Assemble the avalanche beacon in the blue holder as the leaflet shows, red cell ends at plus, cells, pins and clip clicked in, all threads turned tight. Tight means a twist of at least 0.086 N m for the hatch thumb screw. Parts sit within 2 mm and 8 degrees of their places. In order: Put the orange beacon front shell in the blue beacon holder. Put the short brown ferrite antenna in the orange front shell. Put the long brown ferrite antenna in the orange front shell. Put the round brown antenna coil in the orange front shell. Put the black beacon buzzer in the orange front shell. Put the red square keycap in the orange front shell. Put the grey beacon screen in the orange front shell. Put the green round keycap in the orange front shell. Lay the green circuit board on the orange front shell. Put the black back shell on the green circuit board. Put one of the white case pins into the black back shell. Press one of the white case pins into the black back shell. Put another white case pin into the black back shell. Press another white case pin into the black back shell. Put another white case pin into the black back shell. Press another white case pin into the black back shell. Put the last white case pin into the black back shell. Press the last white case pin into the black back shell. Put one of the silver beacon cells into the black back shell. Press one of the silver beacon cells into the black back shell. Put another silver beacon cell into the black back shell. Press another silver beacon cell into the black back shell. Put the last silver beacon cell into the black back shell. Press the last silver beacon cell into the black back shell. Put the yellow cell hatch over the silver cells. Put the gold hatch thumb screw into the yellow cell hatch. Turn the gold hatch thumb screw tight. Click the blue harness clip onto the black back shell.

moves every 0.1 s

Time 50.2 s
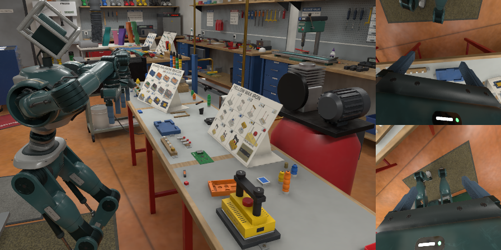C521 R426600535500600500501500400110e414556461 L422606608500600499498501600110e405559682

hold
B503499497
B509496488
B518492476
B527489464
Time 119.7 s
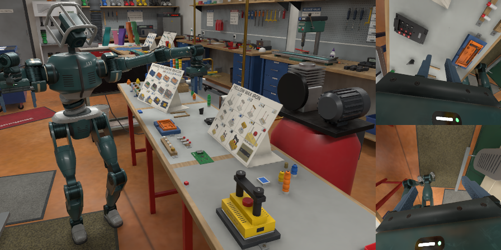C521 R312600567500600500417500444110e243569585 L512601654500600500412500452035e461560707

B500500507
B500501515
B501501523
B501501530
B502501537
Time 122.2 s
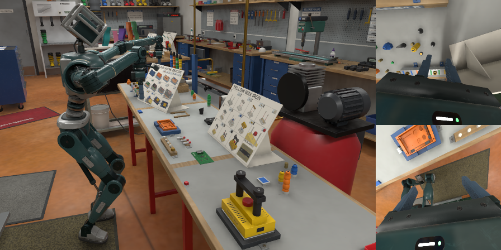C521 R442600623500600500518500402110e395569565 L442601841500600500509500400035e375560815

B502501550
B502501544
B502501537
B501501530
B501501522
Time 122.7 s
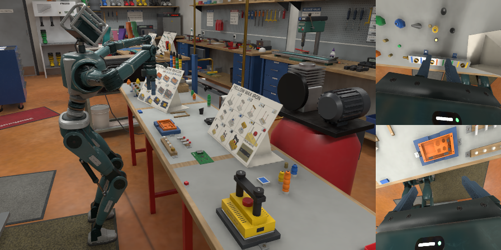C521 R451600640500600500532500405110e415569576 L419601855500600500524500403035e355560820

B500500514
B500500507
hold
hold
L503508501500501500500
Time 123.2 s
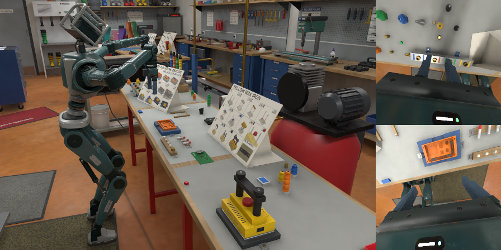C521 R452600642500600500534500406110e418569578 L416601856500600500525500403035e352560820

L506517502500502500500
L507530502
L505542501500501500500
L502550501500501500500
L501551501
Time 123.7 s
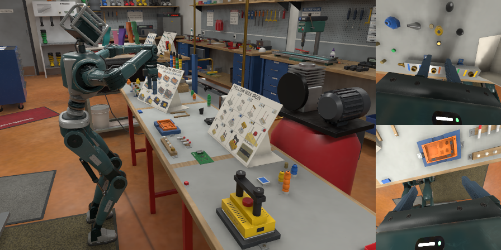C521 R452600642500600500534500406110e418569578 L419622857500600500523500403035e353567821

L500553500
L500551500
L499544500
L500533500
L500520499
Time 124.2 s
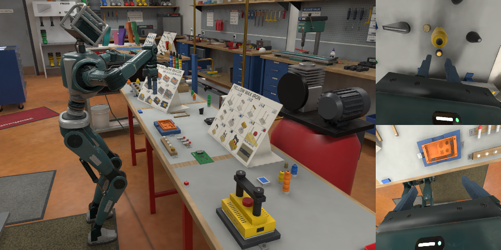C521 R452600642500600500534500406110e418569578 L419646857500600500523500403035e354576821

L500509499
L500503500
hold
L500500500
hold
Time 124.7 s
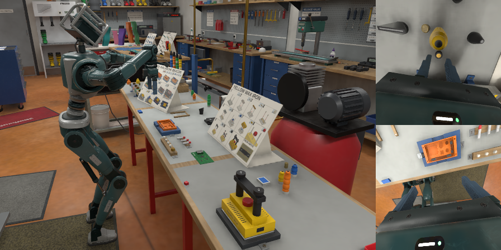C521 R452600642500600500534500406110e418569578 L419647857500600500523500403035e354577821

hold
L500502500
L500505500
L500509500
L500511500
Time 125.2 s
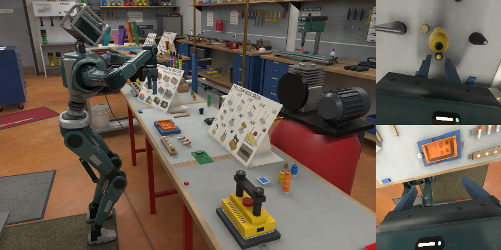C521 R452600642500600500534500406110e418569578 L419650857500600500523500403035e355578821

L500509500
L500506500
L501503500
hold
hold
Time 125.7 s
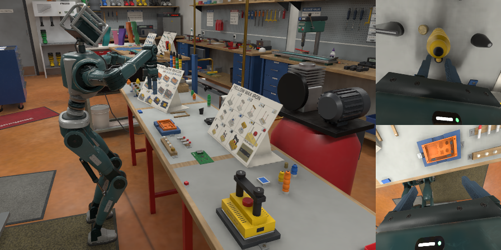C521 R452600642500600500534500406110e418569578 L419652857500600500523500403035e355580821

L500500500500501500466
hold
hold
hold
hold
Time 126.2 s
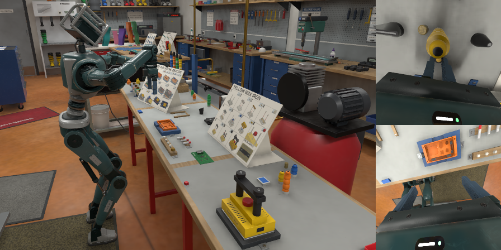C521 R452600642500600500534500406110e418569578 L419652857500600500522500403018e355580821

hold
hold
hold
L500491500
L500479500
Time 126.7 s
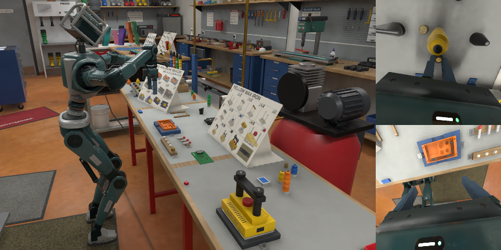C521 R452600642500600500534500406110e418569578 L419649857500600500522500403018e355579821

L500464500e495482501
L500452499
L501444498
L502440498500501501500
L502438497500503501500
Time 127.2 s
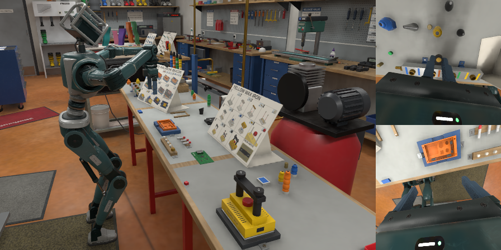C521 R452600642500600500534500406110e418569578 L419620857500600500521500402018e353568821

L502438496500504500500
L503440494499505500500
L504439491499507501500
L506443486500511501500
L507450481500514500500
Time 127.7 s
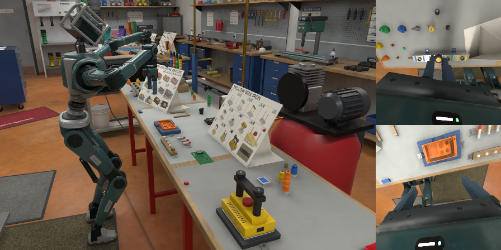C521 R452600642500600500534500406110e418569578 L421587851500600500506500400018e358556817

L506467481500514500500e505481491
L505485484500512500500e502489496
L504495491500507500500
hold
hold
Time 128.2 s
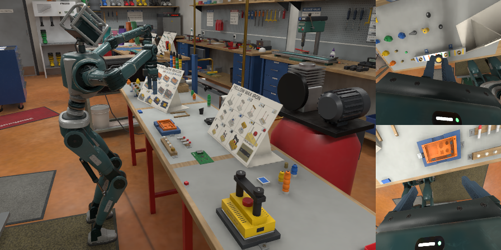C521 R452600642500600500534500406110e418569578 L423581845500600500491500400018e359551815

hold
hold
B500499500
B500498500
B499496500
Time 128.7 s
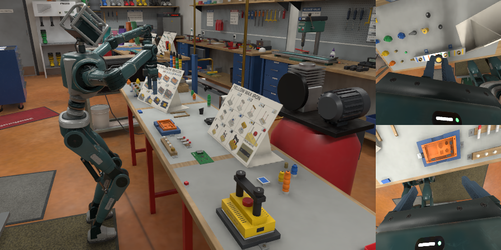C521 R452600641500600500534500406110e418569578 L423581845500600500491500400018e359551814

B499494500
B499492500
L500500499 B499490500
B499488500
B499487500
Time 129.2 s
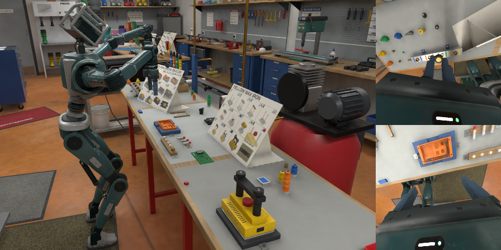C521 R454600636500600500534500406110e419569573 L425581839500600500491500400018e360551810

B498486499
B498484499
B498482500
B498481500
B497479499
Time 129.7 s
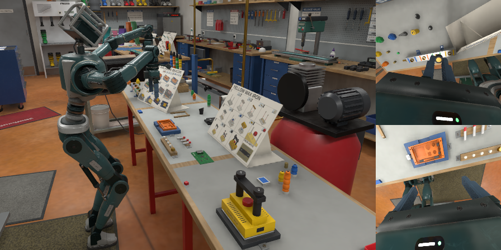C521 R456600626500600500534500406110e421569564 L427581830500600500491500400018e362551801

B497478499
B497476500
B497475500
B497473499
B497472499
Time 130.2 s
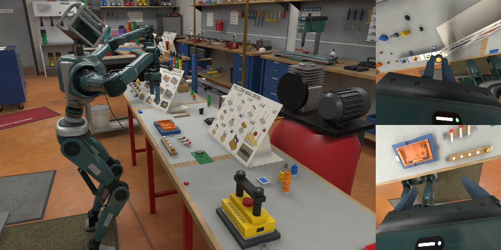C521 R459600612500600500534500406110e424569551 L431581816500600500491500400018e366551787

B496471499
B496470499
B496469499
B496467499
B496466499
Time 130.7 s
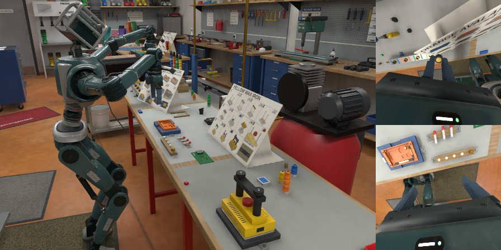C521 R462600595500600500533500406110e427569534 L435581798500600500491500400018e370551771

B496465500
B496465500
B496464499
B496463499
B495462499
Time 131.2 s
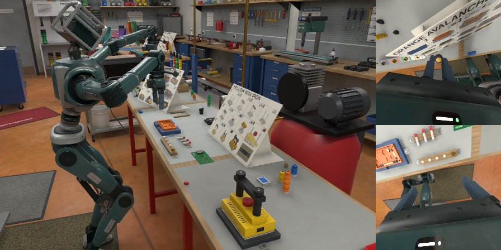C521 R467600575500600500533500406110e431569514 L440581779500600500490500400018e375551751

B495462499
B495462499
B495461499
B495460499
B496460499
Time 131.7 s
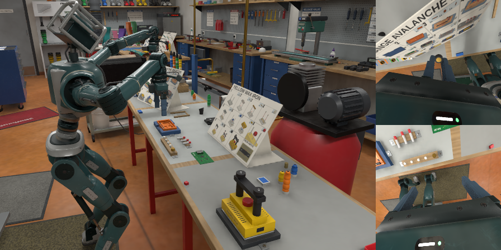C521 R471600555500600500533500405110e435569492 L444581759500600500490500401018e379551730

B496460499
B495460499
B495460499
B495460499
B495460499
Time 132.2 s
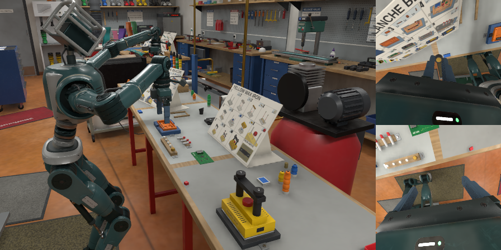C521 R476600531500600500532500405110e440569470 L450581735500600500490500401018e385551708

B495460499
B495460499
B495460499
B495460499
B496461499
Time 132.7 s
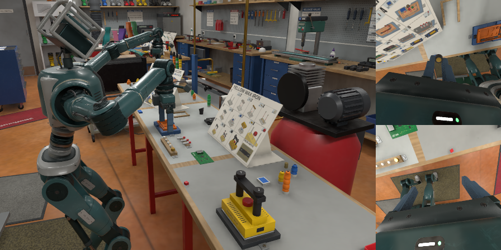C521 R480600508500600500532500405110e444569448 L455581712500600500489500401018e390551686

B496463499
B495463499
B495463499
B496464499
B496466499
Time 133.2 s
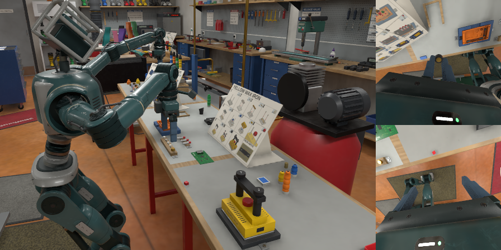C521 R484600488500600500532500405110e448569427 L460581692500600500489500401018e395551665

B496466499
B496467499
B496468499
B496469499
B496470500
